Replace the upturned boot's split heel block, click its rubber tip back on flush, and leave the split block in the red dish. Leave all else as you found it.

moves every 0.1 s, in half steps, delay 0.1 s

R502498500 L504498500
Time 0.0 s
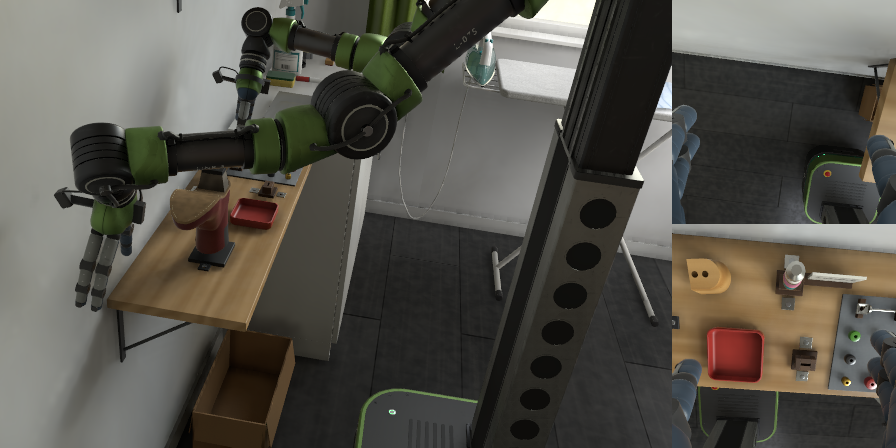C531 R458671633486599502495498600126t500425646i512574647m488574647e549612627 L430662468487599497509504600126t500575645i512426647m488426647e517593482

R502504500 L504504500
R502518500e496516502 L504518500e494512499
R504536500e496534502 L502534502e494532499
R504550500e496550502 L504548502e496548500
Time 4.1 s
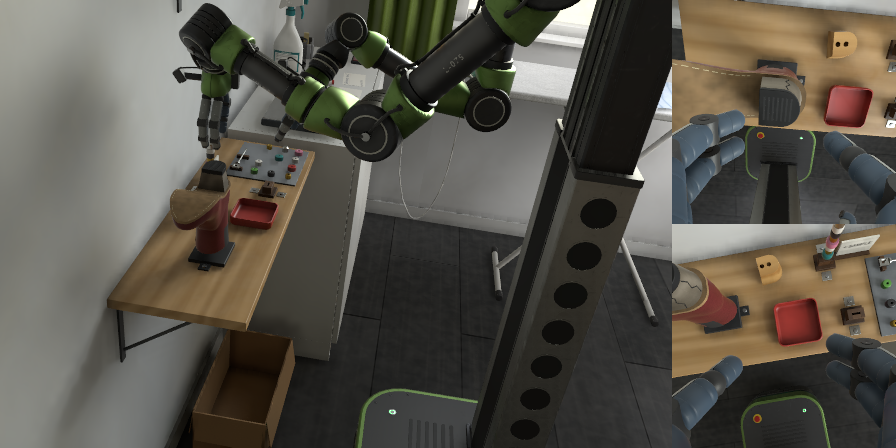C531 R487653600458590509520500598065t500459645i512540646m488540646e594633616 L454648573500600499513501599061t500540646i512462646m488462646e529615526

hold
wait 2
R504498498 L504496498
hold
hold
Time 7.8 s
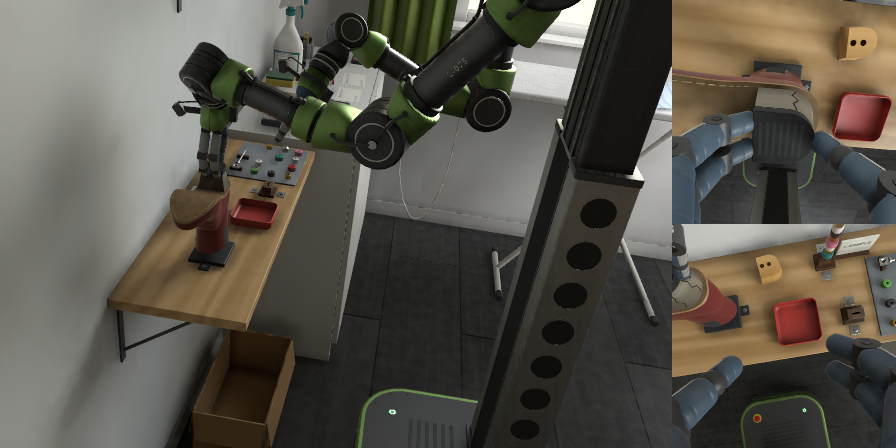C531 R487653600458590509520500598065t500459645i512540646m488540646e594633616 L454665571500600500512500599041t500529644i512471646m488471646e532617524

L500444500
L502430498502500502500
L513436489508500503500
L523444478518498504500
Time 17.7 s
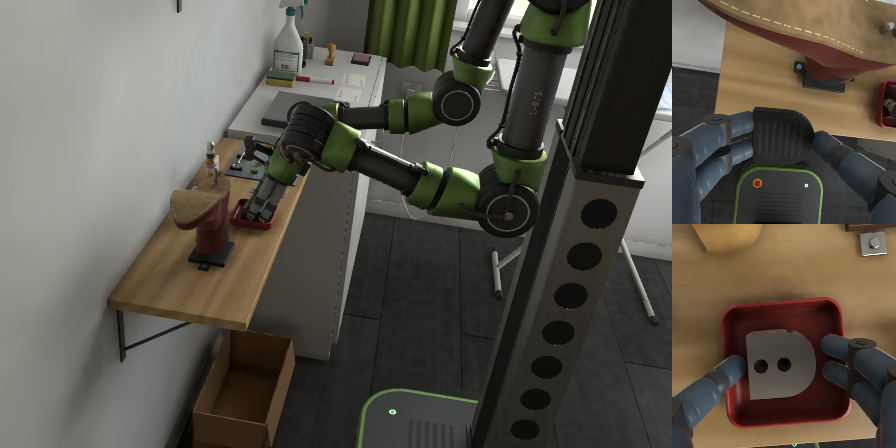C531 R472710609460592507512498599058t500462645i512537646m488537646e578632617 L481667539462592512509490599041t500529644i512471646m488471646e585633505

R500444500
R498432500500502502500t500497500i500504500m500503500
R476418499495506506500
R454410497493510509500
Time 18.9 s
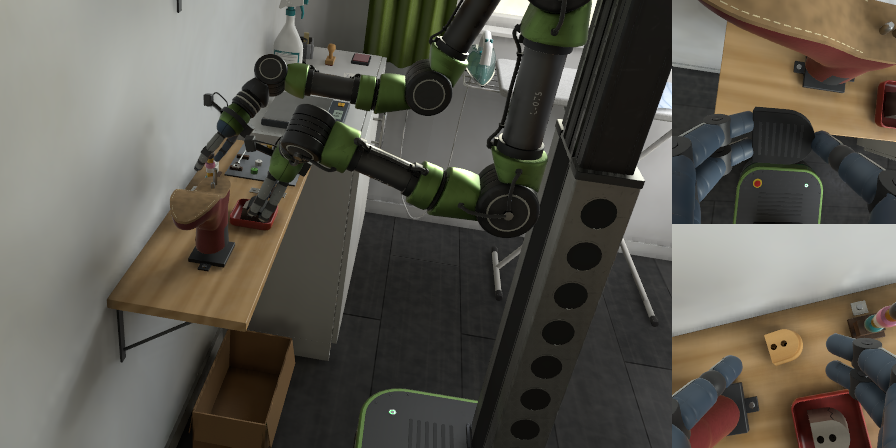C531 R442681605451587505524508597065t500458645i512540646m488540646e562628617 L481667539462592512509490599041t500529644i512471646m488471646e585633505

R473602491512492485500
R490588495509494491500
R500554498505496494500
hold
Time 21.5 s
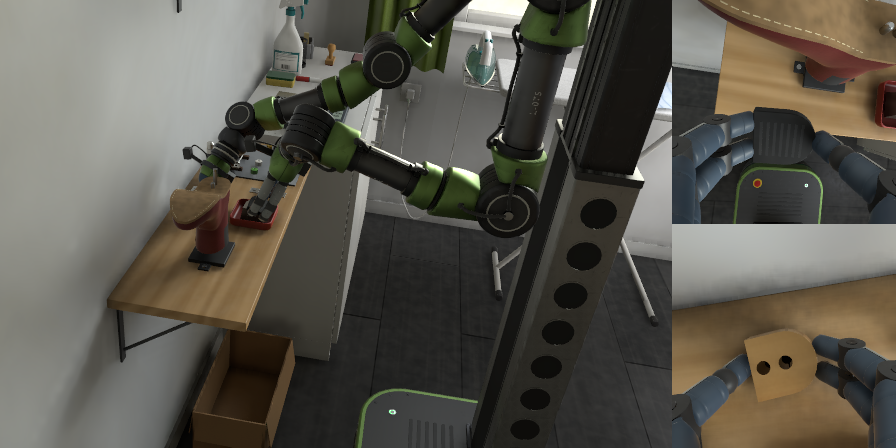C531 R437710603459591508519500598045t500468646i512530647m488531647e537615616 L481667539462592512509490599041t500529644i512472646m488472646e585633505

Rt500527490i500480494m500477493
Rt500528490i500477493m500475492
hold
Rt500527490
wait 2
R502482500
R504462500
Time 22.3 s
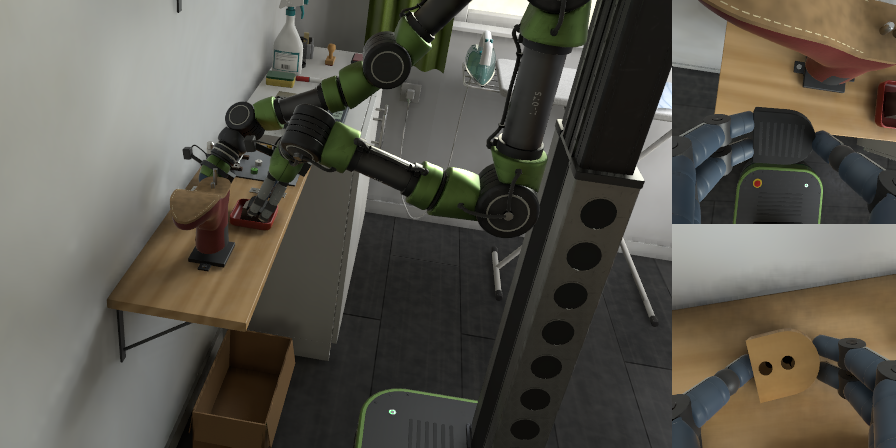C531 R437710603459591508519500598042t500471644i512530647m488531647e537615616 L481667539462592512509490599041t500529644i512472646m488472646e585633505

R515436510496506500500
R528414517492512497500
R538394516492516495500
R538380506494516495500
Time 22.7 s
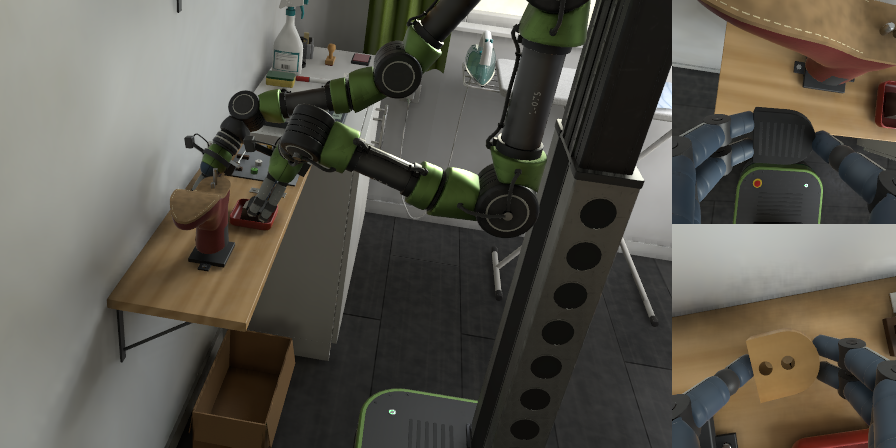C531 R437704604459591507520501598042t500471644i512530647m488531647e546621616 L481667539463592513509490599041t500529644i512472646m488472646e585633505

R533372492498514500500
R525370477502510502500
R520372462506508505500
R518374450508506505500
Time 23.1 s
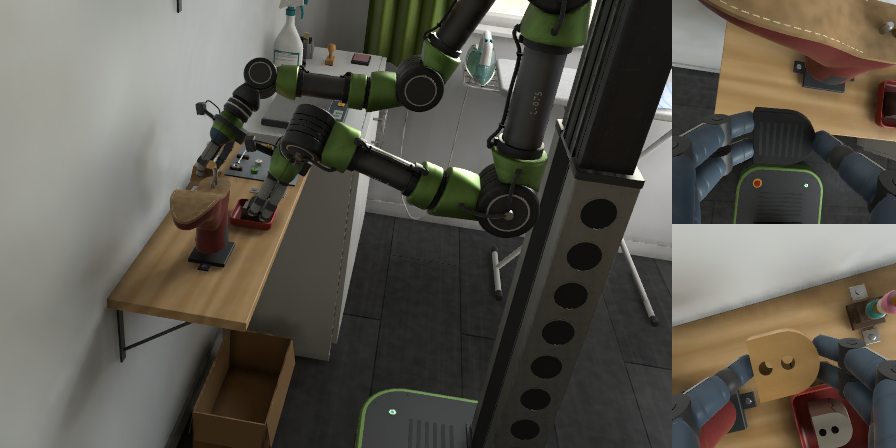C531 R443684604461592508529504596042t500471644i512530647m488531647e557626616 L481667539462592512509490599041t500529644i512472646m488472646e585633505

R519382436508504505500
R520390424506504505500
R526404408506500505500
R532422397504498502500
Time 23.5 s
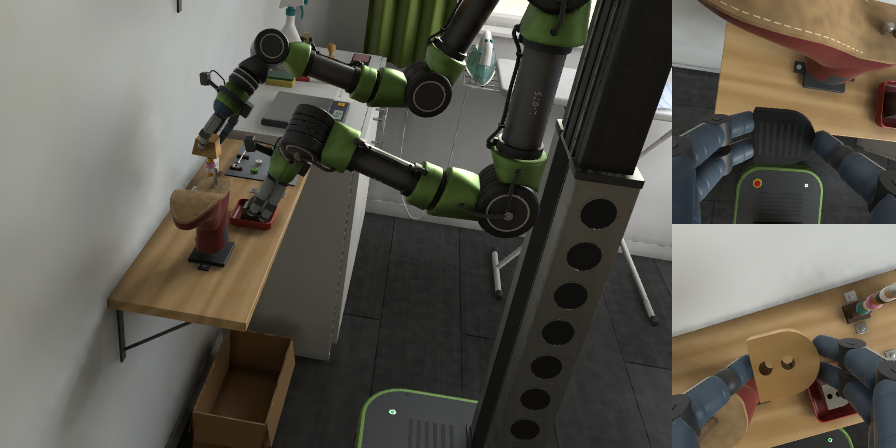C531 R447661594459590513532501595042t500471644i512530647m488531647e560627612 L481667539462592512509490599041t500529644i512472646m488472646e585633505

R536456391502494498500
R536490395503492494500
R529524423
R519540458501496494500
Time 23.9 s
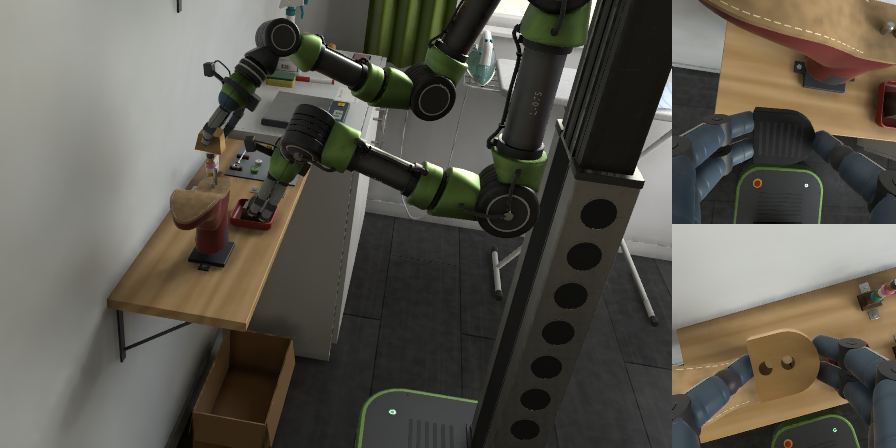C531 R452652576458590514530499595042t500471644i512530647m488531647e560627607 L481667539462592512509490599041t500529644i512472646m488472646e585633505

R510534485
hold
hold
hold
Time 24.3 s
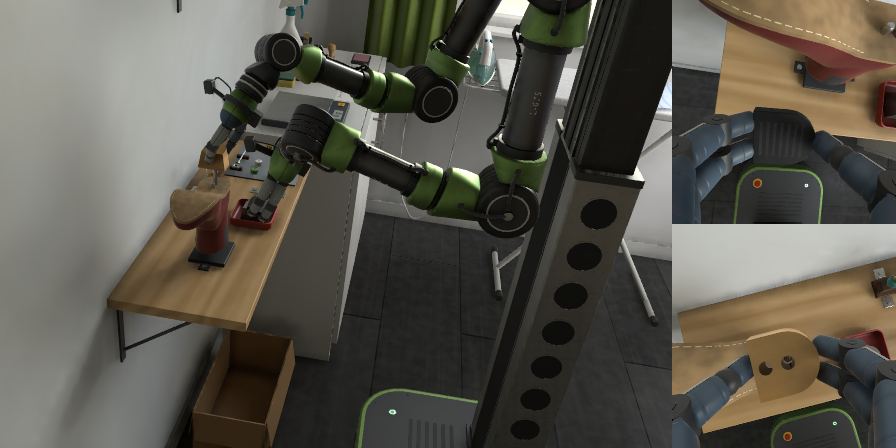C531 R454657571461591514528497596042t500471644i512530647m488531647e561627605 L481667539462592513509490599041t500529644i512472646m488472646e585633505

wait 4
R502498502
Rt500526491i500476492m500474492
hold
hold
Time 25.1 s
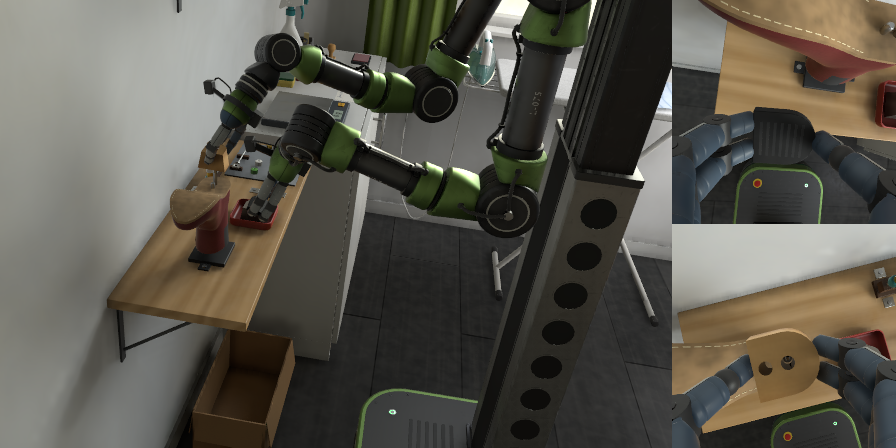C531 R454657571461591514528498596042t500471644i512530646m488530647e561627605 L481667539462592513509490599041t500529644i512472646m488472646e585633505

R502504500
R504508500
R504510500500500498500
R504508500
R502506500
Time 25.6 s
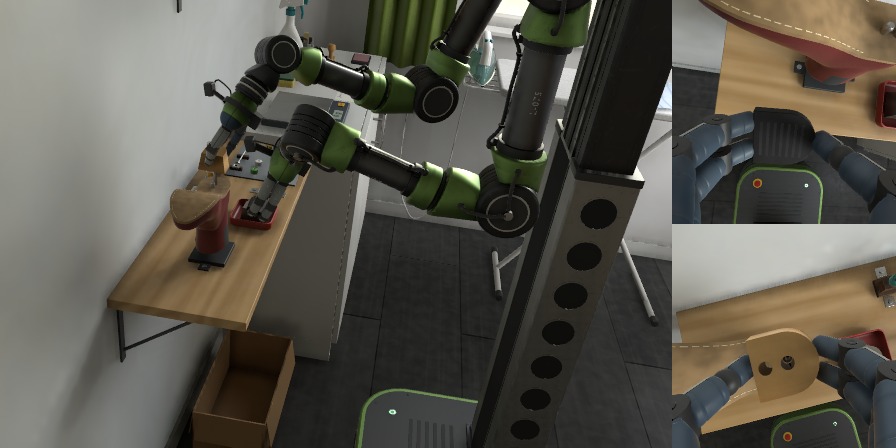C531 R454659571461591514528498596042t500471644i512529646m488530647e561627605 L481667539462592513509490599041t500529644i512472646m488472646e585633505

hold
hold
hold
R502500500
R502504500
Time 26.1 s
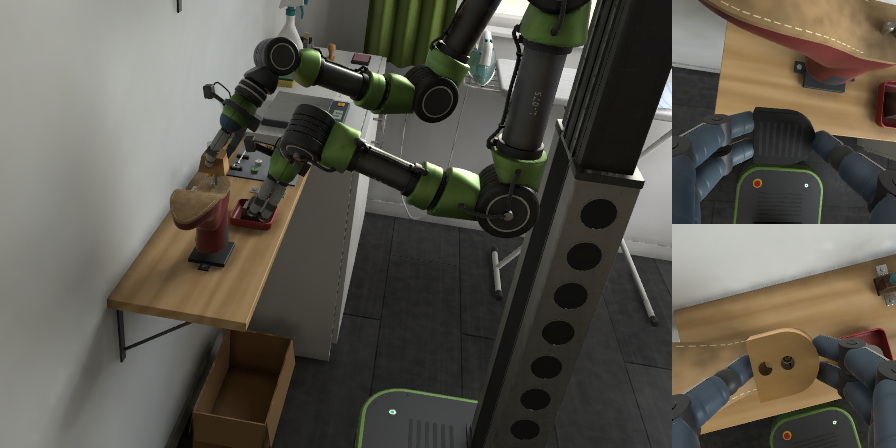C531 R454660571462591514528497596042t500471644i512529646m488530647e561627605 L481667539462592513509490599041t500529644i512472646m488472646e585633505

R502508500
R502510500
hold
hold
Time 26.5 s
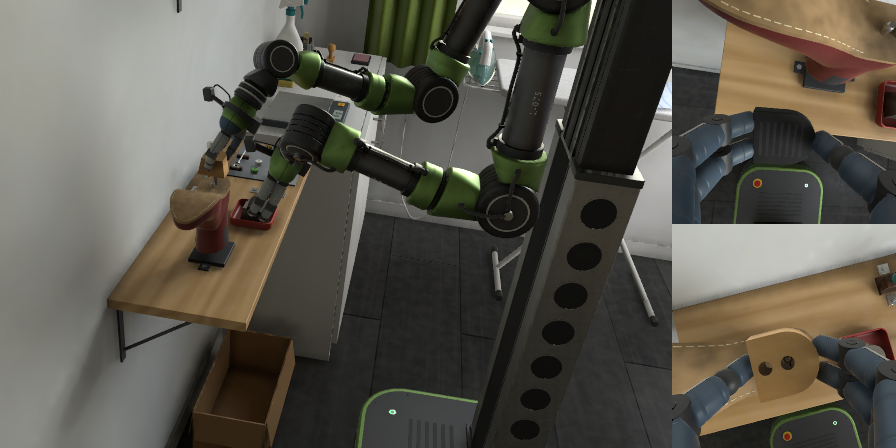C531 R454661571461591514528497596042t500471644i512529646m488530647e561627605 L481667539462592513509490599041t500529644i512472646m488472646e585633505

hold
hold
R504510502
R504522502
R504532502
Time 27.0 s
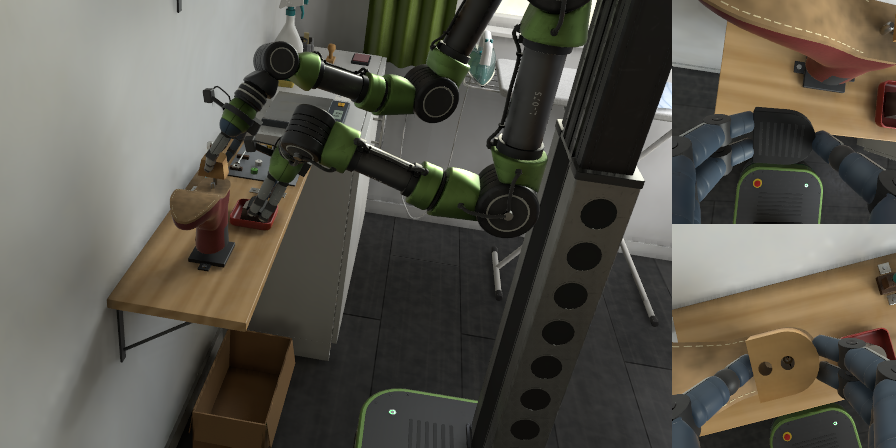C531 R454662571462591514528497596042t500471644i512529646m488530647e561627605 L481667539462592513509490599041t500529644i512472646m488472646e585633505

R502532500
R502526500
R502522500
R502514500 Li500524491m500522493
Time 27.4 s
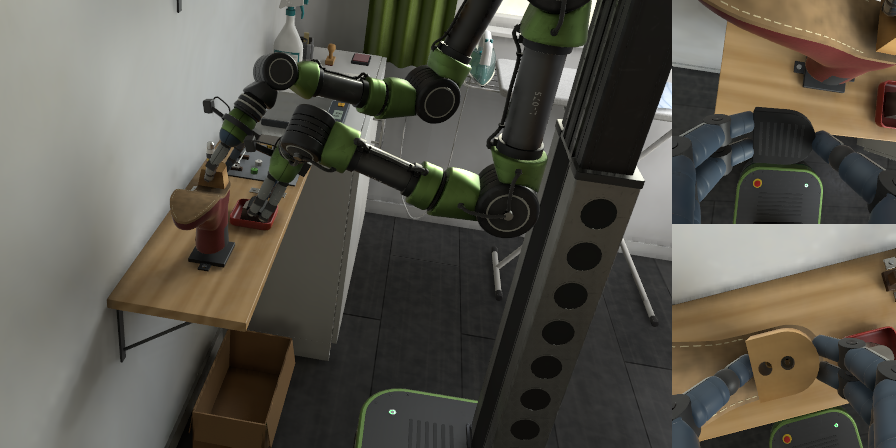C531 R454667571462591514528497596042t500471644i512529646m488530647e562628606 L481667539462592513509490599041t500529644i512472646m488472646e585633505

R502510500
hold
R504502500
hold
hold
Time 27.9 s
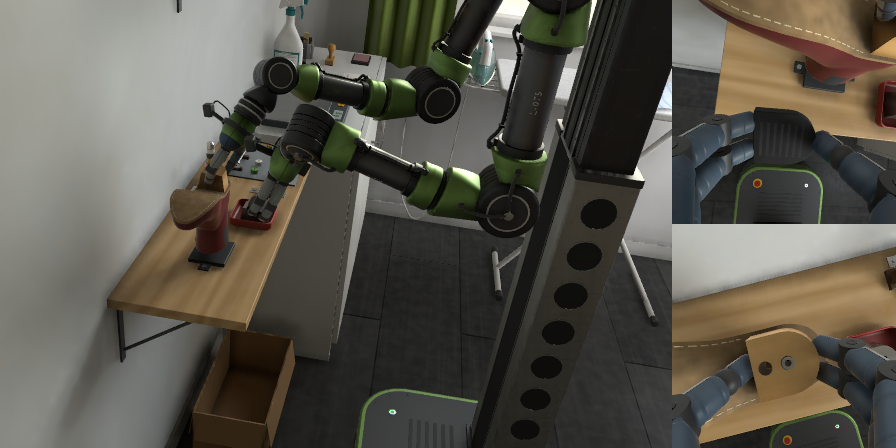C531 R454669571461591514528497596042t500471644i512529646m488530647e563628606 L481667539462592513509490599041t500529644i512472646m488472646e585633505

Rt500513497i500488497m500487497
Rt500499500i500499500m500499500
Rt500499500i500501500m500501500
Rt500498500i500503500m500503500
R502502500t500497500i500503500m500504500
Rt500494500i500506500m500506500
Rt500493501
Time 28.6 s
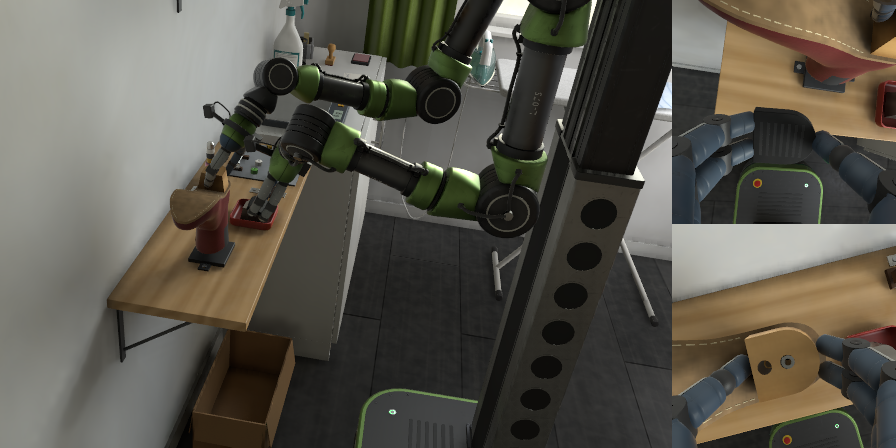C531 R454670571462591514528497596050t500467645i512533646m488534647e563628606 L481667539462592513509490599041t500529644i512472646m488472646e585633505

Rt500495501m500503500
hold
hold
R502490500
R502474500
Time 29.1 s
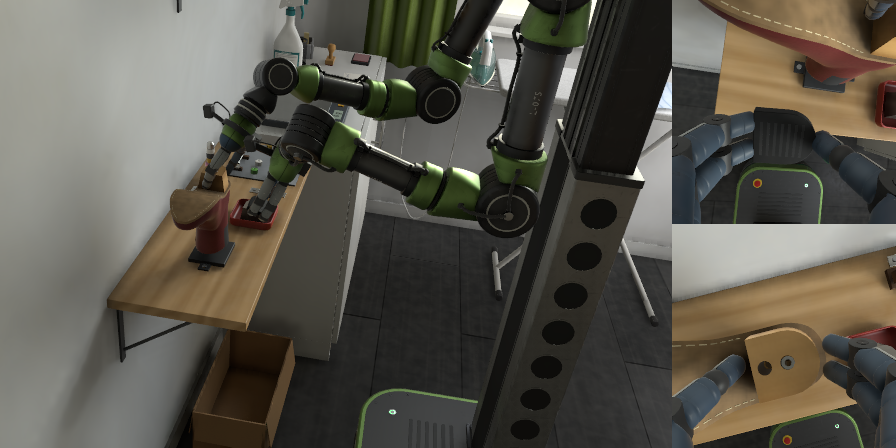C531 R454670571461591514528497596060t500461646i512537646m488538647e563628606 L481667539462592513509490599041t500529644i512472646m488472646e585633505

R502454500
R502440502
R509430513498500502500
R523426533498502504500
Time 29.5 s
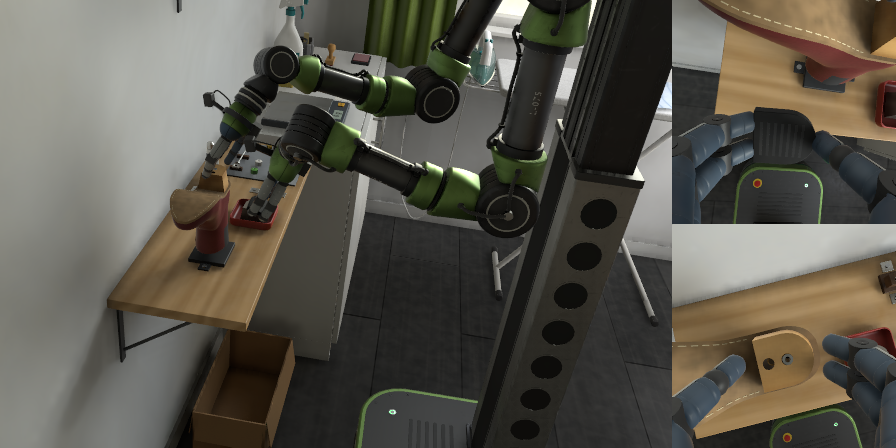C531 R454664571461591514528497596060t500461646i512537646m488538647e562628606 L481667539462592513509490599041t500529644i512472646m488472646e585633505

R542434553496502504500
R565452570493502505500
R582474575490500503500 L496488514500504496500
R596496575486498502500 L484468534503510490500
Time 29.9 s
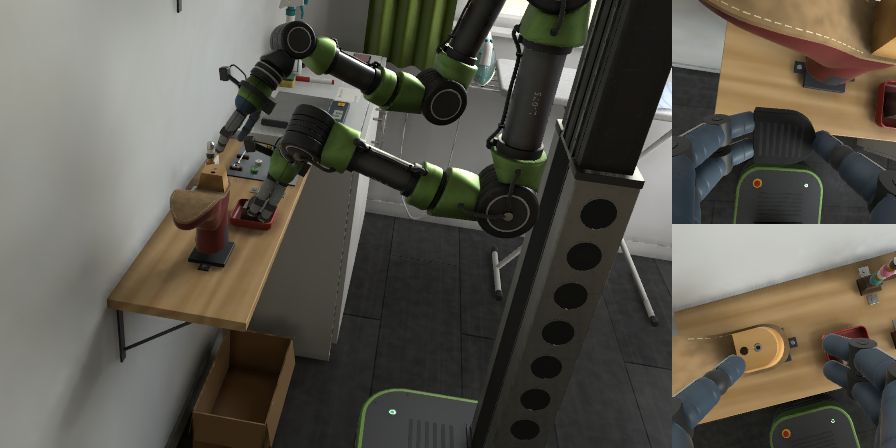C531 R461652579459590511529501596060t500461646i512537646m488538647e567629609 L481667539463592513509490599041t500529644i512472646m488472646e585633505

R599510571482496500500 L467446559508512483500
R599520571480496498500 L451430575513510475500
R589518570480498496500 L436424586513506471500
R575512565483500494500 L425426592509504469500
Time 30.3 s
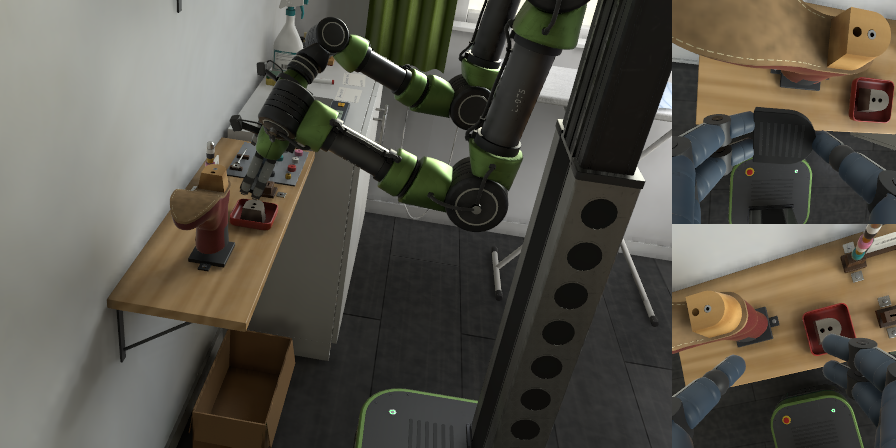C531 R478654592459591501527512596060t500461646i512537646m488538647e585633615 L475658549473594519513484598041t500529644i512472646m488472646e573633507

R553506548487500494500 L419442594499502470500
R529502527492500497500 L413464593487500470500
R513500511 L419492582475500473500
L433518563466504478500
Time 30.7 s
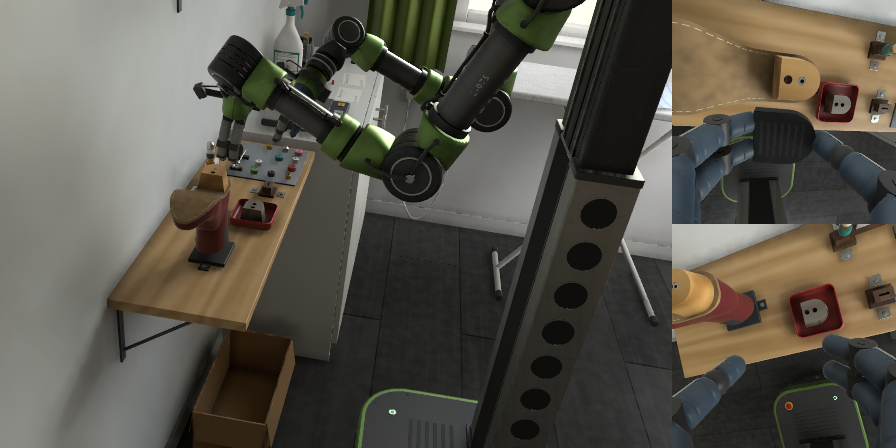C531 R486655599461592494527518594060t500461646i512537646m488538647e595633615 L463650563489598519511482598041t500529644i512472646m488472646e547626515

L455538541467506486500
L476548519477504493500
L493542507486502498500
L500526500
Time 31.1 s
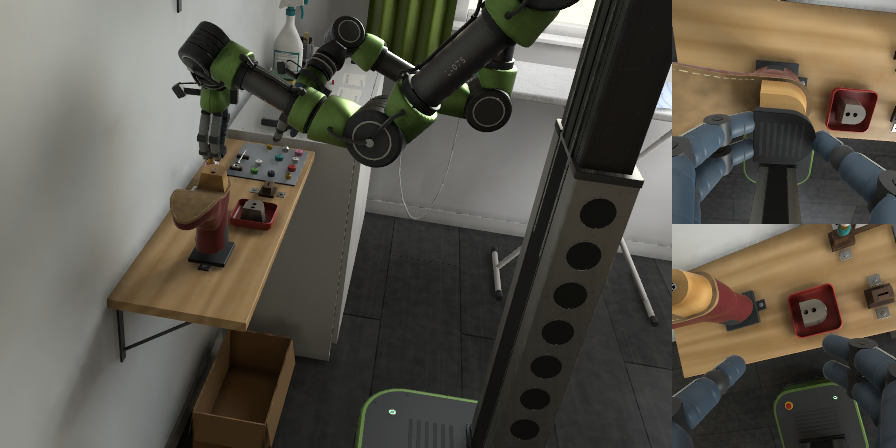C531 R486655600461592493527518594060t500461646i512537646m488538647e595633615 L453656572500600500513500599041t500530645i512472646m488472646e531617524

hold
hold
hold
hold
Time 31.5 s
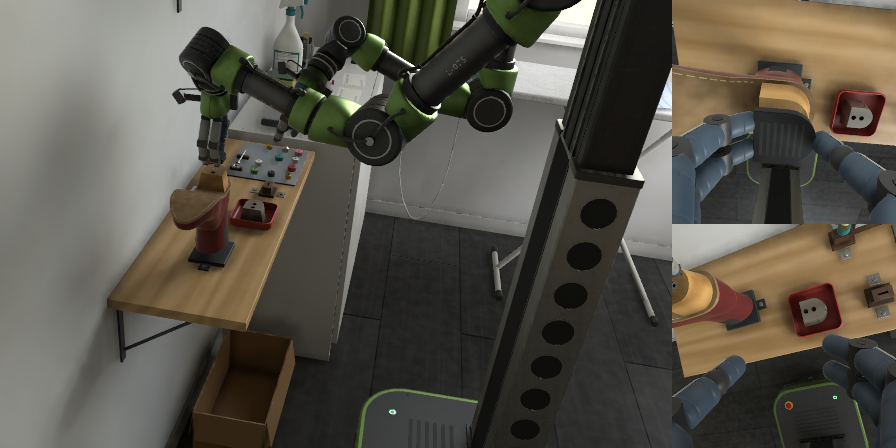C531 R486655599461592494527518594060t500461646i512537646m488538647e595633615 L454659572500600498513502599041t500530645i512472646m488472646e531616525

hold
L502504496502500500500
L502508496504502498500
L502510496
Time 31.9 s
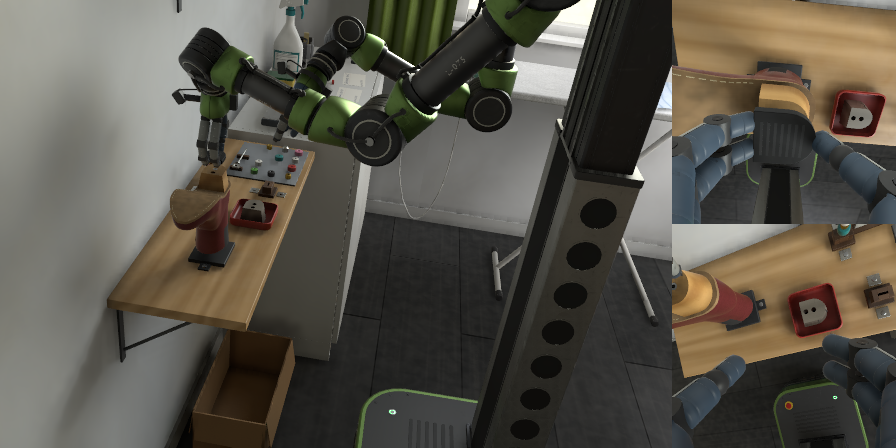C531 R486655599461592494527518594060t500461646i512537646m488538647e595633615 L453659571500600499513501599041t500530645i512472646m488472646e531616525

L502508498502500498500
L502504498
hold
hold
